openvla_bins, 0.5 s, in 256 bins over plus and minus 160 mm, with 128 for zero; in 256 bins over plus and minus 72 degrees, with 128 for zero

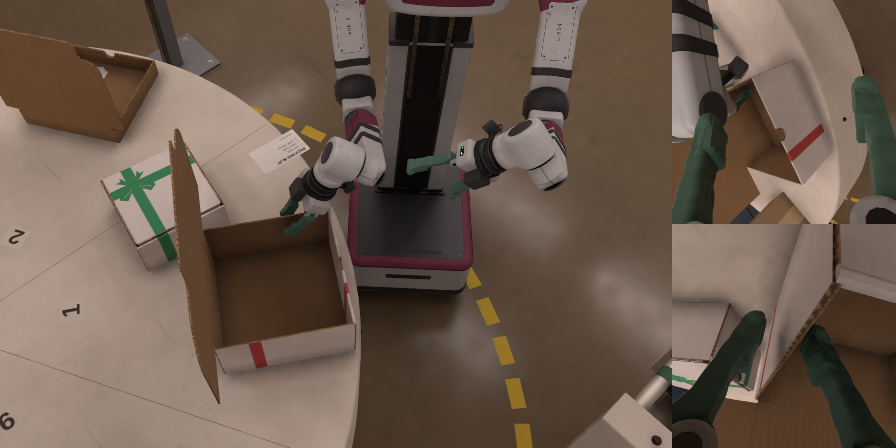R -92 -6 1369, -48 54 69, 19 83 -52, 30. L 184 -85 1261, -64 24 73, 75 37 55, 100. Camera 1272, -1 -53 -85

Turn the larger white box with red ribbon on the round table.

128 130 132 128 128 128 1 128 128 128 128 128 128 255
